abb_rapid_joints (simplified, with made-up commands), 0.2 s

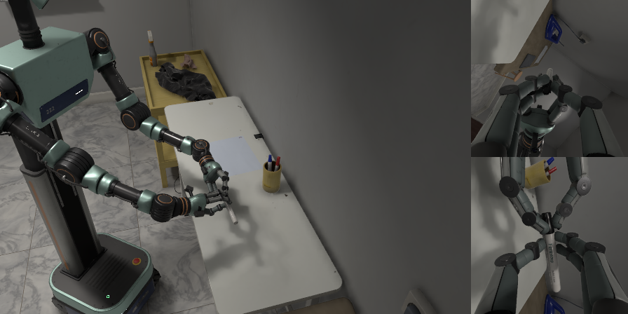R joints 43 -9 34 67 -44 -78, 744 31 1040, 57 75 -34, 33 17 93, 10, tips 0 -13 145, 12 14 145, -12 15 147. L joints 25 -3 58 -98 38 -60, 723 62 1045, 75 -64 -15, 43 31 85, 2, tips 0 10 144, 12 -8 146, -12 -11 147. Torso joints 879. Camera 1213 -849 2046, -34 70 -62, 90 44 0
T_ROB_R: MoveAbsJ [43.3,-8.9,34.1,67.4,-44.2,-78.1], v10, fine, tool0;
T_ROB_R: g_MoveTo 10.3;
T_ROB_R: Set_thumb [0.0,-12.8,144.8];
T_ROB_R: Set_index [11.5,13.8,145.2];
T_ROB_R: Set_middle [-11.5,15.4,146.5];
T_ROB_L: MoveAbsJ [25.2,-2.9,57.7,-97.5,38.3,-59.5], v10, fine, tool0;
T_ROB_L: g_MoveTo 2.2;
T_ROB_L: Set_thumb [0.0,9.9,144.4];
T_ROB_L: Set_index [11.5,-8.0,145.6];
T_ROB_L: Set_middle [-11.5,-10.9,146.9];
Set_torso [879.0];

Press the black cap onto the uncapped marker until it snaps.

T_ROB_R: MoveAbsJ [43.4,-9.1,33.9,67.4,-43.7,-78.1], v10, fine, tool0;
T_ROB_R: g_MoveTo 0.0;
T_ROB_R: Set_thumb [0.0,-13.8,144.8];
T_ROB_R: Set_index [11.5,12.8,145.2];
T_ROB_R: Set_middle [-11.5,14.4,146.5];
T_ROB_L: MoveAbsJ [24.9,-2.9,58.1,-97.7,38.4,-59.2], v10, fine, tool0;
T_ROB_L: g_MoveTo 0.0;
T_ROB_L: Set_thumb [0.0,-6.1,136.4];
T_ROB_L: Set_index [11.5,4.0,140.6];
T_ROB_L: Set_middle [-11.5,4.1,139.9];
